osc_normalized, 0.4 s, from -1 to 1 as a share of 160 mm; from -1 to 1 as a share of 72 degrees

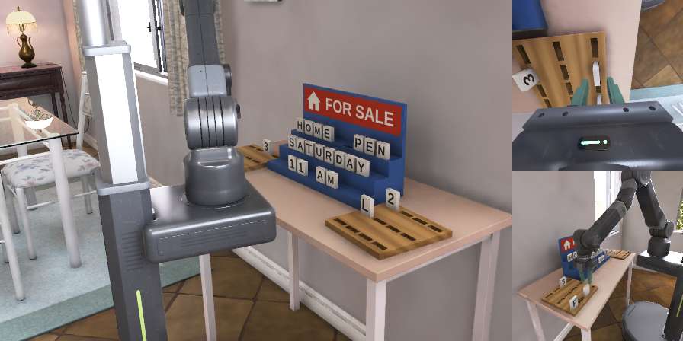R 231 571 881, 0 0 -100, -97 -25 0, 34. Base. Camera -203 -1191 1391, 28 90 -33, 95 -31 -5

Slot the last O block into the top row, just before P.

[0.013, 0.002, -0.219, 0.000, 0.000, 0.000, 1.00, 0.000, 0.000, 0.000]
